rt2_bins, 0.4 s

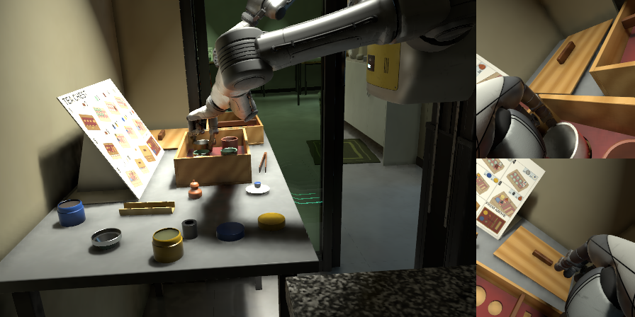R 486 -492 284, 0 0 -100, 100 0 0, 104, tips 9 -10 133, 25 112 135, 7 113 135, -11 113 131. L 606 -233 51, 14 -11 -98, -77 62 -17, 38, tips 12 -13 134, 16 -85 136, 7 -49 68, -11 -47 60. Base. Camera 489 986 372, 0 -95 -30, -100 1 -5

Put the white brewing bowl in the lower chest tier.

0 128 128 128 128 128 128 0 128 128 128 128 128 128 128 128 128 128 128 128 129 133 161 128 128 130 143 127 133 128 127 121 128 128 130 135 128 130 134 128 128 128
